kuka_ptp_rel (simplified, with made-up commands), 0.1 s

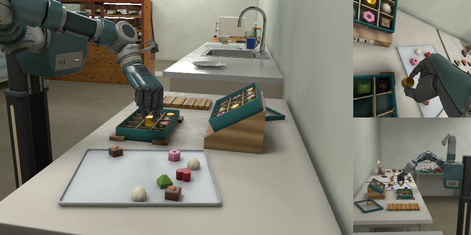R joints 116 46 -120 119 -118 74 -83, 534 -150 86, 0 0 -100, 94 -33 0, 12, tips 15 28 124, 15 66 125, 7 43 68, -10 42 61, -21 40 55. Torso joints 636. Base. Camera 992 -927 352, -42 86 -29, 90 44 3

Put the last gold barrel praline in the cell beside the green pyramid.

PTP_REL {A1 -0.46, A2 -3.34, A3 0.80, A4 1.24, A5 1.32, A6 3.06, A7 5.61}
GRIP(0.0)
